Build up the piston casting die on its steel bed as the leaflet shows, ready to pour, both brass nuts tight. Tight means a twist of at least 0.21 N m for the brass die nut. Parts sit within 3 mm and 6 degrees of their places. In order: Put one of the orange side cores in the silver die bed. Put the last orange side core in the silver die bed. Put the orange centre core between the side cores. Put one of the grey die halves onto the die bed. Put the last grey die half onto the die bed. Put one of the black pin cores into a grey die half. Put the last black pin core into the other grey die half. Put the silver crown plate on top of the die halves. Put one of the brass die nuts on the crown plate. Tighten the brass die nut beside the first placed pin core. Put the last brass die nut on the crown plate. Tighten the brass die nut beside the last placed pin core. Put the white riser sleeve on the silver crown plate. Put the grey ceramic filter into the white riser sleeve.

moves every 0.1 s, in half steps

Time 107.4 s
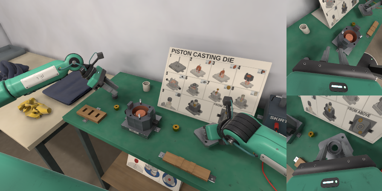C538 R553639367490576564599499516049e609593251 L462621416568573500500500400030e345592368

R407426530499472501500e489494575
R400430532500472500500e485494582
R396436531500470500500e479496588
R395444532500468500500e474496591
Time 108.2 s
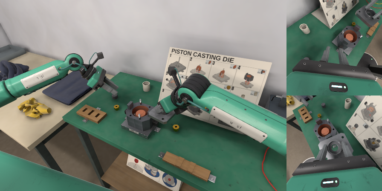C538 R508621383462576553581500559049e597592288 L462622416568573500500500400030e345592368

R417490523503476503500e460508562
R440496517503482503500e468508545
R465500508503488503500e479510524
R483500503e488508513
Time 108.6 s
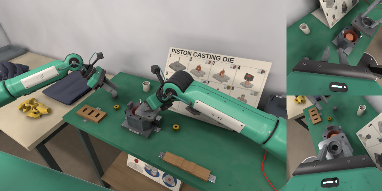C538 R496621386454575548573501568049e590594298 L462622416568573500500500400030e345592368

R496498499e497502503
R501496496503500500500
hold
hold
hold
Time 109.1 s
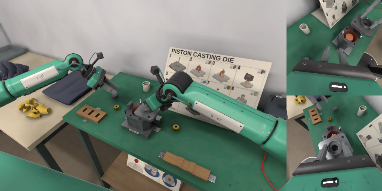C538 R496622387455575549573500568049e590594298 L462622416568573500500500400030e345592367

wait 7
R499494499
R496494502
R490496507
R485496513
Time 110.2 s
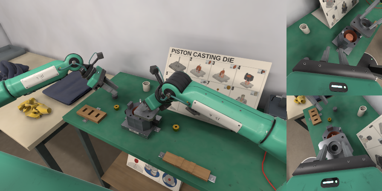C538 R495622388455575549573500568049e589594300 L462622416568573500500500400030e345592367

R481496517
R478496520500500503500
R476498522
R476498522
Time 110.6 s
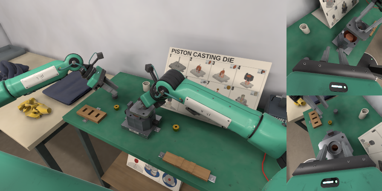C538 R490623392454574548573501569049e585595305 L462622416568573500500500400030e345592367

R479496519
R483496515
R490496510
R496494504
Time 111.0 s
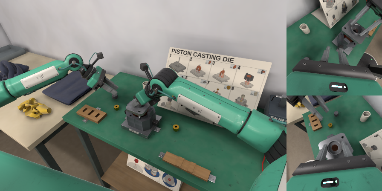C538 R486624397454574548573501569049e581596309 L461622416568573500500500400030e345592367

R499492499
hold
hold
R501496496
R501500496
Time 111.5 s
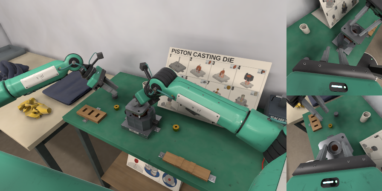C538 R485623397454574548573501569049e580596309 L461622416568573500500500400030e345592367

R501504496
R501504496
R503504497
R503504497
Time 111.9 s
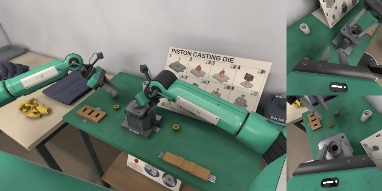C538 R485626397454574548573501569049e580597309 L461622416568573500500500400030e345592367

R501504496
R501504496
R501504496
R501502496
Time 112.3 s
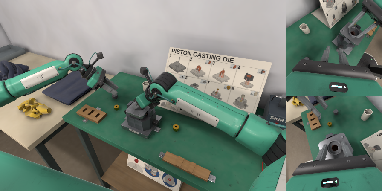C538 R486628398454574548573501569049e580598309 L461622416568573500500500400030e345592367

R501500496
R501502496
R500506497
R501494496
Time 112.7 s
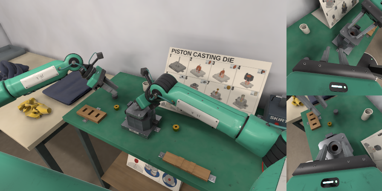C538 R486629397453574549573501569049e580599308 L461621416568573500500500400030e345592367

hold
hold
hold
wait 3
R500494497
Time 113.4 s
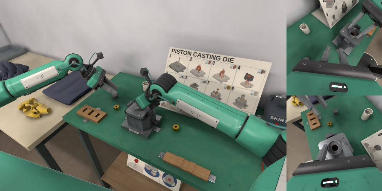C538 R486629397454574549573501569049e580599308 L461622416568573500500500400030e345592367

R500496497
R499496499
hold
R499492499
R500494500
R500496500
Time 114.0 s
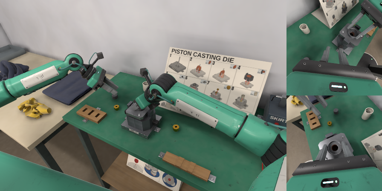C538 R485629398454575548573501569049e580599309 L462622416568573500500500400030e345592367

R500498500
hold
hold
hold
R500496500
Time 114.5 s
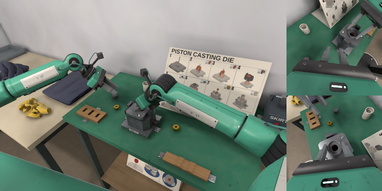C538 R485630398454575548573501569049e579599309 L462622416568573500500500400030e345592367

R500500500
R500502500
R500502500
R500494497501500501500
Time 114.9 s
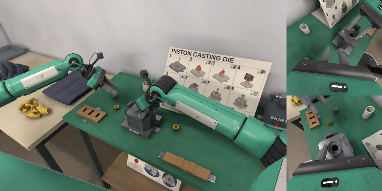C538 R485631398454575548573501569049e579600308 L462622416568573500500500400030e345592367

hold
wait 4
R500492500503500500500
R500494500
R500496500504498501500
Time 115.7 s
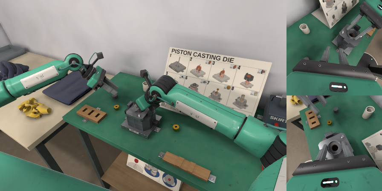C538 R485631398454575548573501569049e579600309 L462621416568573500500500400030e345592367

R500498500
R500500500
hold
hold
R500494497
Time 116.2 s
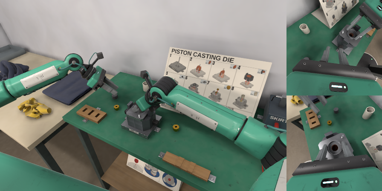C538 R485632398453574548572500569049e580600308 L462622416568573500500500400030e345592367

hold
hold
hold
R501494496
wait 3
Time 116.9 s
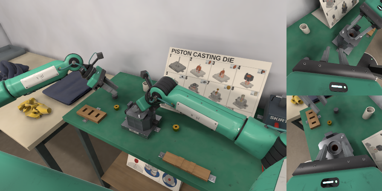C538 R485632398453574548572500569049e580600308 L461622416568573500500500400030e345592367

R501494496500500500510
R500498497500500500509
hold
hold
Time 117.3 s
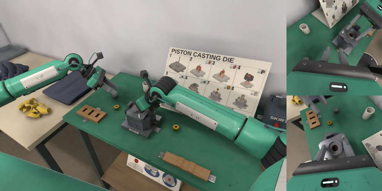C538 R485631398453574548572500569058e580600308 L461621416568573500500500400030e345592367

hold
hold
hold
R501496496
R507490493499502499500
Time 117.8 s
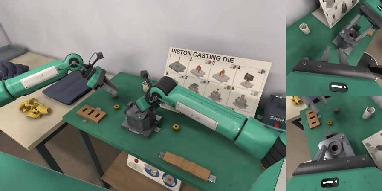C538 R485632397453574548572500569058e580600308 L461622416568573500500500400030e345592368

R518484487496502499500
R539472477486506495500
R562466470476512488500
R577478469463520481500
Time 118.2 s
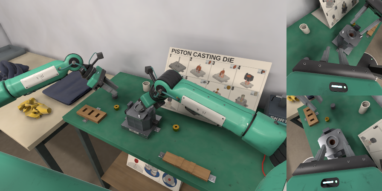C538 R493627394459581543576504565058e583594307 L462622416568573500500500400030e345592367

R590498470453526477484
R598522470448532470500
R600542471448534467500
R587556473457530470500
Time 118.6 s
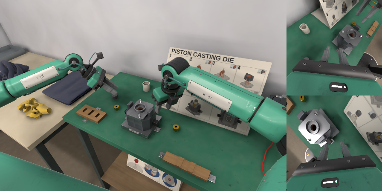C538 R513631388484597517589507544042e584586309 L461622416568573500500500400030e345592367

R572562477467524474500
R548558485480516481500
R525548491488510489500
R511532494494504494500
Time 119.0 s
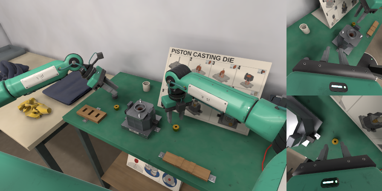C538 R524642385498600502595501532042e582587310 L462622416568573500500500400030e345592367

R504516496
R500506497
R500500497
hold
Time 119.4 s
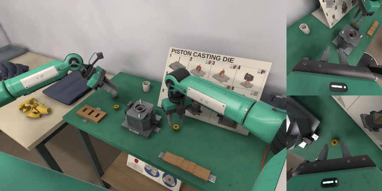C538 R525646384500600500595500531042e582588310 L461622416568573500500500400030e345592367

hold
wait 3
R501508496
R501518496
R503528497
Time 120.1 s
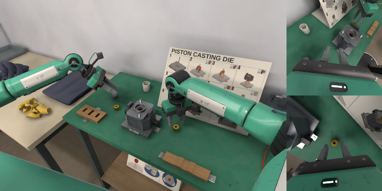C538 R525648384500600500595500531042e582589310 L461622416568573500500500400030e345592367

R503532497
R501528496
R500518497
R500508497
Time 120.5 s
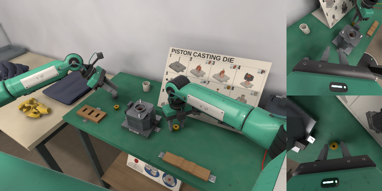C538 R525654384500600500595500531042e582592309 L462622416568573500500500400030e345592367

hold
hold
R501498499500500500460
R501498499500500500460
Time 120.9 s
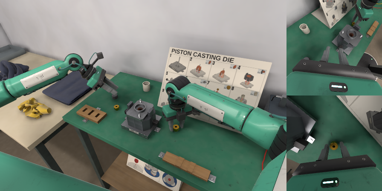C538 R525654384500600500595500531028e582592309 L462622416568573500500500400030e345592367

R499498499500500500462
hold
R500498497
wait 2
R501486499
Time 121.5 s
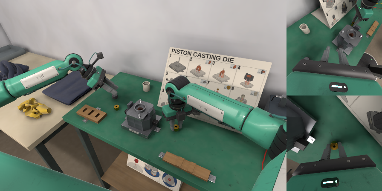C538 R525654384500600500595500531025e582592309 L462622416568573500500500400030e345592367

R500470497
R494444497501496499500
R486424497500490500500
R469414498500476500500
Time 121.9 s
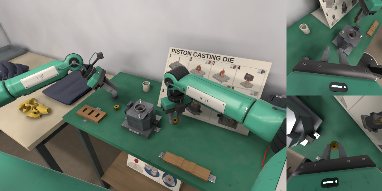C538 R523641384500600500593500536025e582587310 L462622416568573500500500400030e345592367

R453416497500464500500
R436420497500450500500
R421424499500438500500
R409438499500428500500
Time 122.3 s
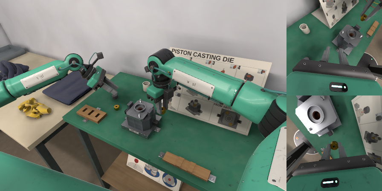C538 R510627384500600500576500565025e576579317 L462622416568573500500500400030e345592367

R404454499500424500500
R408476498500430500500
R422496497500440500500
R445512497501456501500
